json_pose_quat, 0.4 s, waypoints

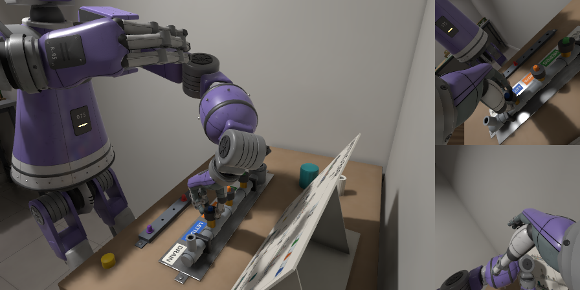R 416 -107 1316, 4 97 -24, 95 4 30, 96, tips 15 -12 123, 21 106 124, 4 106 125, -13 107 122. L 420 23 940, 0 -1 -100, 98 -22 0, 25, tips 15 -26 124, 24 -66 125, 6 -66 125, -10 -43 56. Base. Camera 712 -427 1356, -46 78 -42, 87 49 -4
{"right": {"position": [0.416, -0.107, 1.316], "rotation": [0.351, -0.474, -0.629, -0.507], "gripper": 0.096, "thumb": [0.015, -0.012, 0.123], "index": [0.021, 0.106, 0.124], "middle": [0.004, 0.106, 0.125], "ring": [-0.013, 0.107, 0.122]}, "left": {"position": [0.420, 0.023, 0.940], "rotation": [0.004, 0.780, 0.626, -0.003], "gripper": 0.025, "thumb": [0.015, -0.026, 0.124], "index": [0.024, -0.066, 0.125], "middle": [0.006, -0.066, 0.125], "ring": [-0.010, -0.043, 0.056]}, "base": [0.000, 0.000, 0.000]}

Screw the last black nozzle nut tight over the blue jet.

{"right": {"position": [0.416, -0.106, 1.316]}, "left": {"rotation": [0.003, 0.518, 0.855, 0.002], "gripper": 0.030, "thumb": [0.016, -0.024, 0.125], "index": [0.024, -0.069, 0.125], "middle": [0.006, -0.069, 0.125], "ring": [-0.010, -0.043, 0.055]}}
